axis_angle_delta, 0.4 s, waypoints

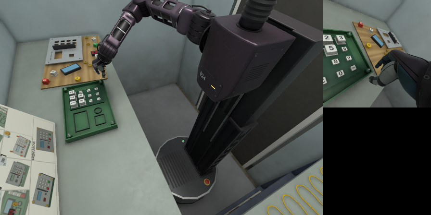R 441 -424 956, 0 0 -100, 46 -89 0, 17, tips 13 19 104, 12 60 105, 6 37 62, -8 34 55, -18 33 50. Base. Camera 454 300 1501, -31 -56 -77, -91 41 7

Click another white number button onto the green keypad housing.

position: 0.2 -0.5 -0.4; rotation: 0.87 0.47 -0.11 0.3; gripper: 1.6; thumb: 0.0 0.0 0.0; index: 0.0 0.0 0.0; middle: 0.0 -0.1 -0.1; ring: 0.0 0.0 0.0; little: 0.0 0.0 0.0
base: 4.0 -8.2 -4.0
